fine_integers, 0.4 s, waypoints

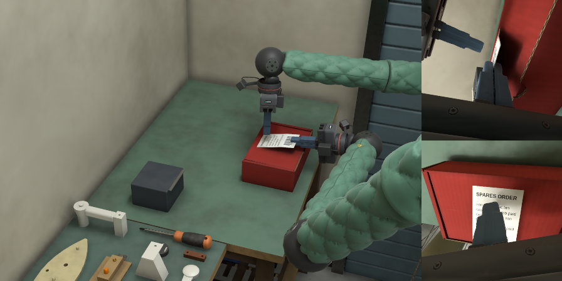R 721 -315 916, -10 19 -98, 46 -86 -22, 0. L 634 -334 898, 96 24 -14, -14 -3 -99, 0. Camera -7 1067 1902, 47 -69 -55, -83 -56 0
72120,-31508,91639,-28442,-7063,829,0,63418,-33449,89835,-14242,11206,-9705,0

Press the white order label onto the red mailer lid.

72109,-31546,88318,-28479,-7082,738,0,63242,-33450,89164,-14241,11214,-9713,13
